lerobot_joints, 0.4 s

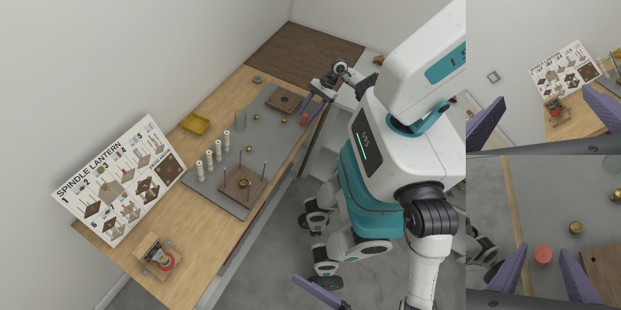R joints -49 18 69 139 -95 96 -51, 192 -398 77, 41 30 -86, 59 -81 -1, 54. L joints -11 35 58 116 108 -75 114, 418 418 315, 83 -55 -7, -53 -75 -40, 128. Torso joints 396. Base. Camera 553 500 1012, -1 -58 -82, -100 0 2
{"right_j1.pos": -49.3, "right_j2.pos": 17.9, "right_j3.pos": 68.5, "right_j4.pos": 139.2, "right_j5.pos": -95.4, "right_j6.pos": 96.5, "right_j7.pos": -51.1, "right_grip.pos": 42, "left_j1.pos": -10.5, "left_j2.pos": 34.8, "left_j3.pos": 57.7, "left_j4.pos": 115.9, "left_j5.pos": 108.2, "left_j6.pos": -75.1, "left_j7.pos": 113.8, "left_grip.pos": 100, "t1.pos": 395.8, "forward.pos": 0.0, "left.pos": 0.0, "turn_left.pos": 0.0}

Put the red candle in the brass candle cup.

{"right_j1.pos": -49.3, "right_j2.pos": 17.4, "right_j3.pos": 67.7, "right_j4.pos": 138.9, "right_j5.pos": -96.4, "right_j6.pos": 96.0, "right_j7.pos": -51.8, "right_grip.pos": 12, "left_j1.pos": -10.5, "left_j2.pos": 34.8, "left_j3.pos": 57.7, "left_j4.pos": 115.9, "left_j5.pos": 108.2, "left_j6.pos": -75.1, "left_j7.pos": 113.8, "left_grip.pos": 100, "t1.pos": 395.8, "forward.pos": -0.1, "left.pos": 0.0, "turn_left.pos": 0.0}
